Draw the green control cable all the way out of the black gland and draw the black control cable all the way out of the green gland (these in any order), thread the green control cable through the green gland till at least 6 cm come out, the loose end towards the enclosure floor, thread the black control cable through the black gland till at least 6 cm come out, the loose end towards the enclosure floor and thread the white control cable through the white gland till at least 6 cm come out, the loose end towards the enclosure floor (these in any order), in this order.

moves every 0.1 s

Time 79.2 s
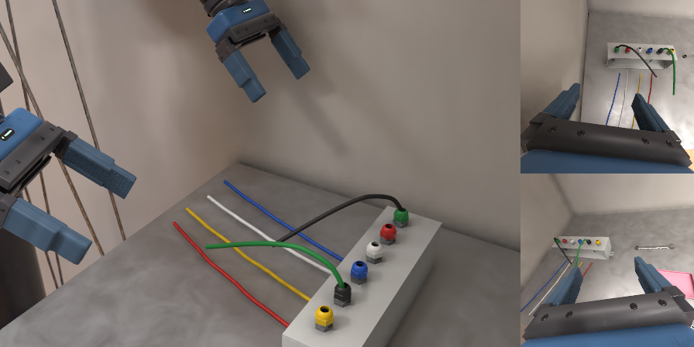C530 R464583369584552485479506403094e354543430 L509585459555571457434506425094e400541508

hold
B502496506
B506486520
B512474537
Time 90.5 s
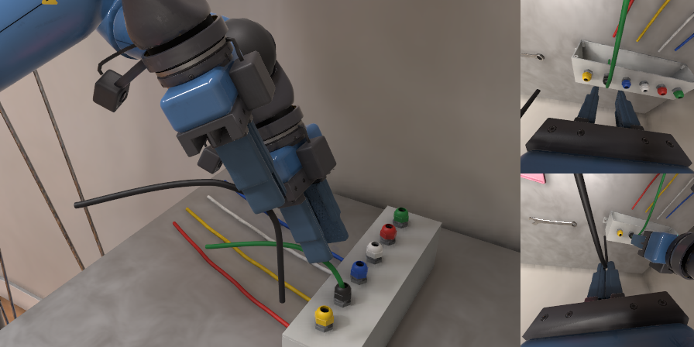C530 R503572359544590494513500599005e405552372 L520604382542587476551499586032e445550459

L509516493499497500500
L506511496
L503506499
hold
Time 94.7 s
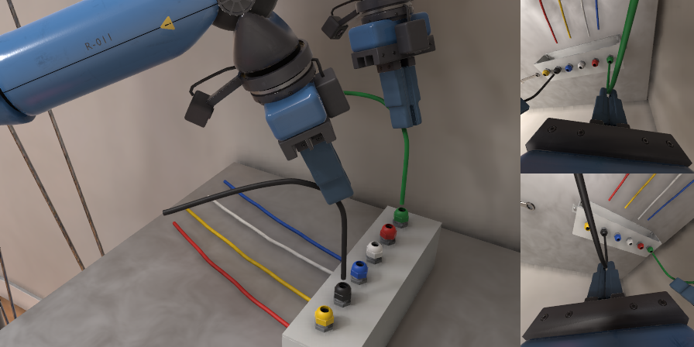C530 R521583380544590502496500600005e418551374 L547583420522591466584500554005e461547466

hold
hold
hold
R500501500 L500501501
R500503500 L501503501
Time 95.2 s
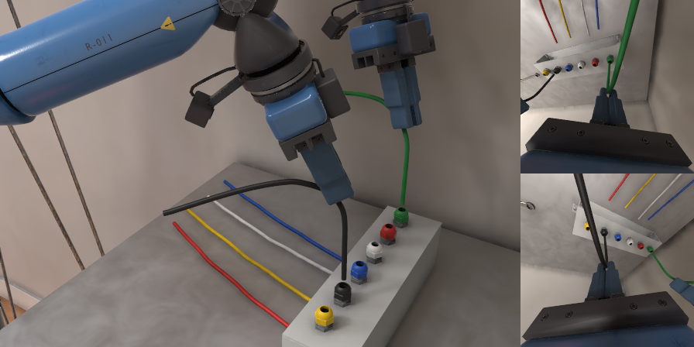C530 R521583379544590502496500600005e418551374 L547583420522591466584500554005e461547466

R500505500 L501505500
R500507500 L500506500
R500506500 L500506500
R499505500 L500505500
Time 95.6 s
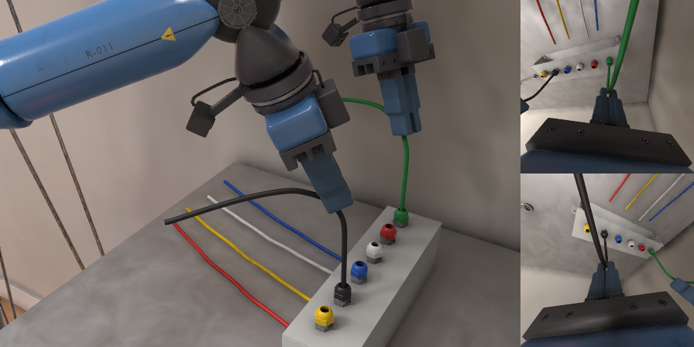C530 R521586379544590502496500600005e417551374 L548586420522591466584500554005e460547466

hold
hold
hold
R500500500
L500501500
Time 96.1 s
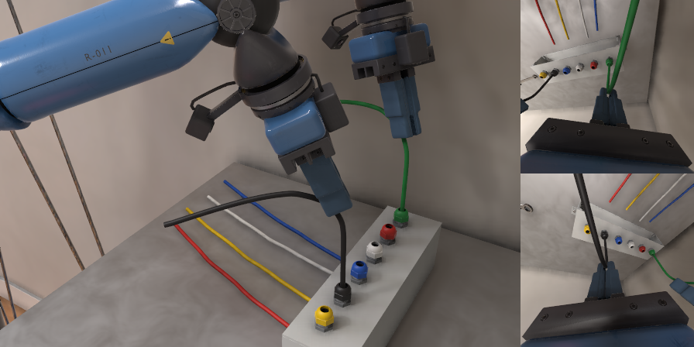C530 R521586379544590502496500600005e417551374 L548586420522591466584500554005e460547466

R501504500 L500506500
R501510500 L500511500
R502518500 L500520499
R502525500 L501528498
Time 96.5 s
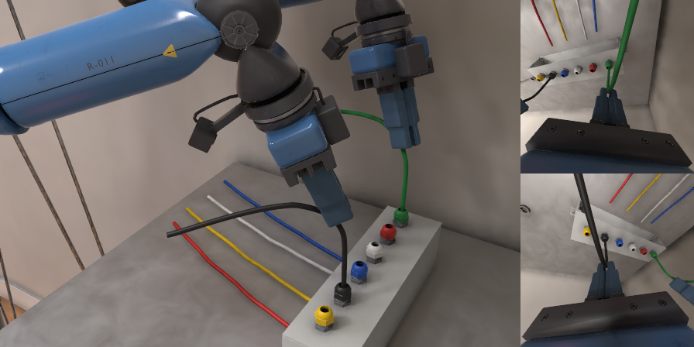C530 R522591379544590502496500600005e417551374 L548592420522591466584500554005e460547466

R503529500 L501532497
R503530500 L502531498
R503526500 L501526499
R502522500 L501521499501500500500
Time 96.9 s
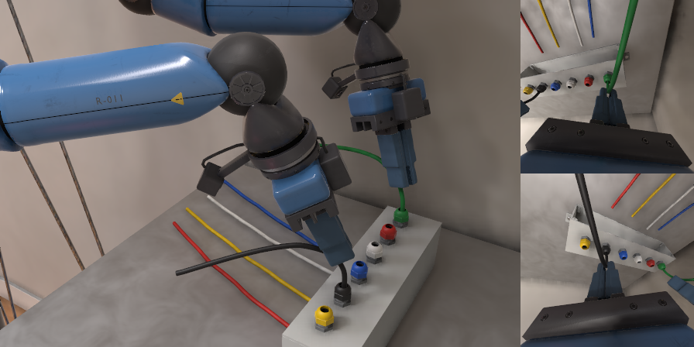C530 R523604379544590502496500600005e417551374 L548605419522591466584500554005e460547466

R502517501500500501500 L501515498504500502500
R502512501500500504500 L501509498507500505500
R502507500500500509500 L501506498511500507500
R503506499500500513500 L501506497514500509500
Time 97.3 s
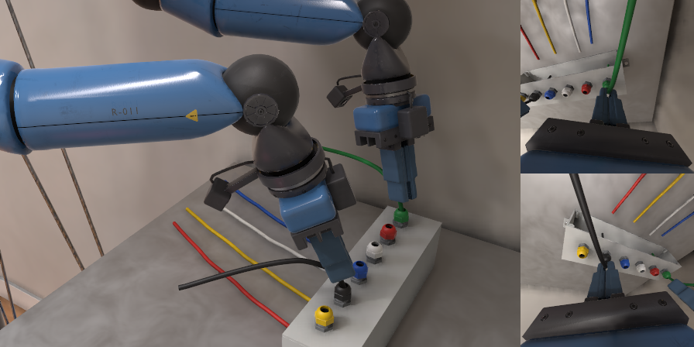C530 R523609380538593502496500600005e422549375 L549609419516596475584499554005e466544462

R505507499499500516500 L502508497516500510500
R505508499499500517500 L503509496516500511500
R506509499500500517500 L503511497513500509500
R505510499500500517500 L503511499509500506500
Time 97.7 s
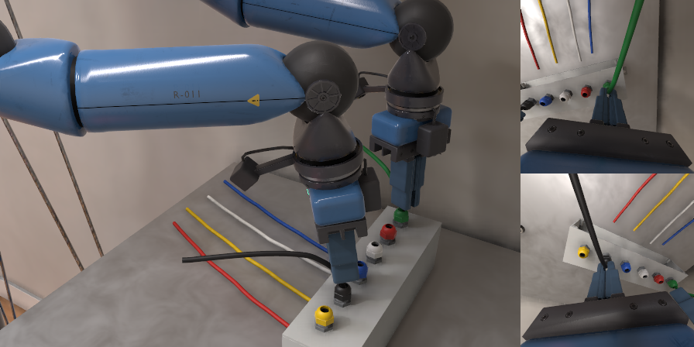C530 R525610380515599501496500600005e437544375 L549611417503600497584499554005e478536453

R504509500499500513500 L501509500505500503500
R502507500499500508500 L500506500
R501506500500500504500
R501505500
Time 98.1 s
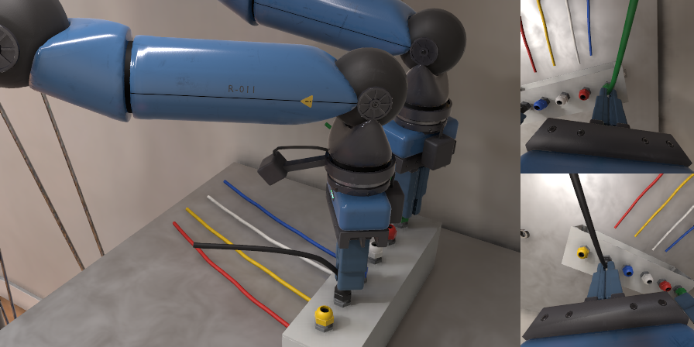C530 R525613380500600500496500600005e447539376 L550613417500600501584499554005e481534451

hold
hold
hold
hold
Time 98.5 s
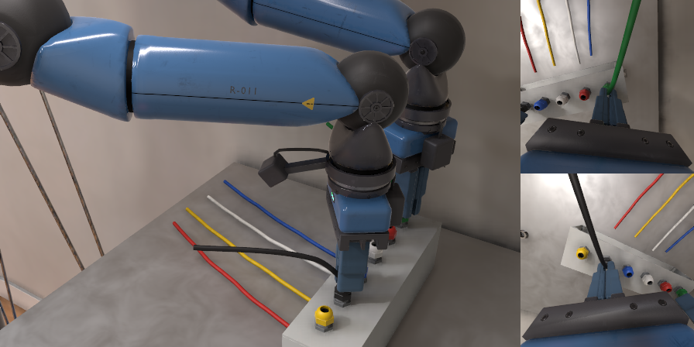C530 R526613380500600500496500600005e447538376 L550613417500600501584499554005e481534451

R501500500500500500500 L501500500
hold
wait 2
R500500500500500500500 L500500500
hold
